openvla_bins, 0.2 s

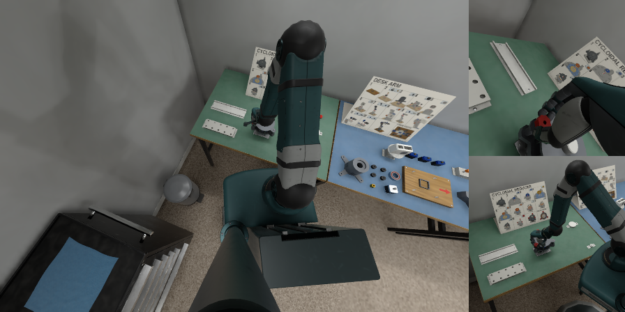R 115 -204 929, -3 35 94, -3 -94 35, 18, tips 14 29 124, 21 60 126, 4 63 125. Base. Camera 927, 0 -36 -93

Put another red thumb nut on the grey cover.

128 129 130 128 128 128 8 128 128 128 128 128 128 128 128 128 128 128 128
